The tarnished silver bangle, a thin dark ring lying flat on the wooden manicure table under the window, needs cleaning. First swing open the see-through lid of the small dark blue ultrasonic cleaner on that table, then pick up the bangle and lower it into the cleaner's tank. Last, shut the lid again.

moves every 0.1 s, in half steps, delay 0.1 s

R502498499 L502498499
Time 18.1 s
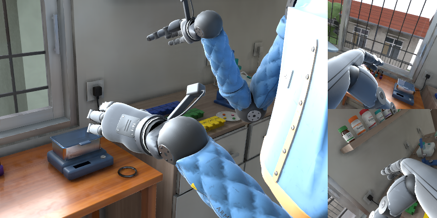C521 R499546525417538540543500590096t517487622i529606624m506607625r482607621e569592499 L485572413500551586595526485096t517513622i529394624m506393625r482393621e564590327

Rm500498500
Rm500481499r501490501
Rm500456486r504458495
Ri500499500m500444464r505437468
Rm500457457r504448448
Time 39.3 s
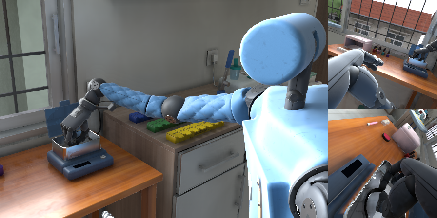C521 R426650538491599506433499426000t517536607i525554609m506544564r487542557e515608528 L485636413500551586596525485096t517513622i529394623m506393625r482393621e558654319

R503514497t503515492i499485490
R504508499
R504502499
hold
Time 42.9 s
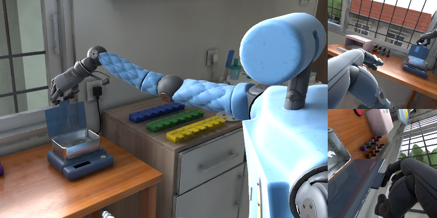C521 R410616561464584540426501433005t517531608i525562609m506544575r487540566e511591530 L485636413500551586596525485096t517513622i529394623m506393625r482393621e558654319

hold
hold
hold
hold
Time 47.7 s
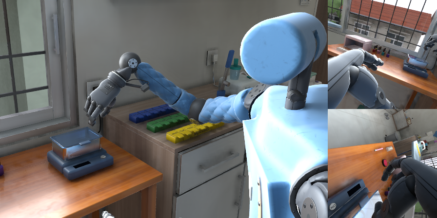C521 R448618525463591520453500412029t517515608i527578609m506544575r487540566e537615545 L485636413500551586596525485096t517513622i529394623m506393625r482393621e558654319

hold
hold
hold
hold
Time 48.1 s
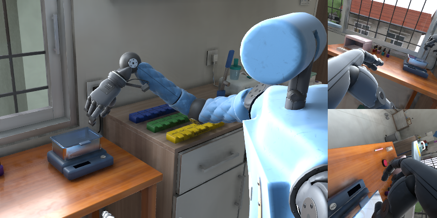C521 R448618525463591520453500412029t517515608i527578609m506544575r487540566e537615545 L485636413500551586596525485096t517513622i529394623m506393625r482393621e558654319

hold
hold
hold
hold
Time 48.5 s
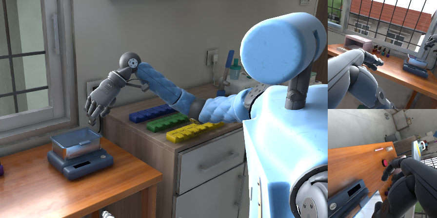C521 R448618525463591520453500412029t517515608i527578609m506544575r487540566e537615545 L485636413500551586596525485096t517513622i529394623m506393625r482393621e558654319

hold
hold
hold
hold
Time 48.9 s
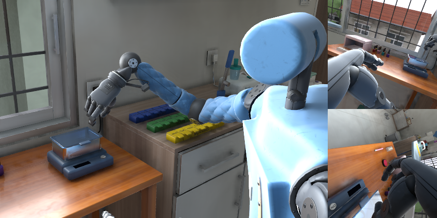C521 R448618525463591520453500412029t517515608i527578609m506544575r487540566e537615545 L485636413500551586596525485096t517513622i529394623m506393625r482393621e558654319

done
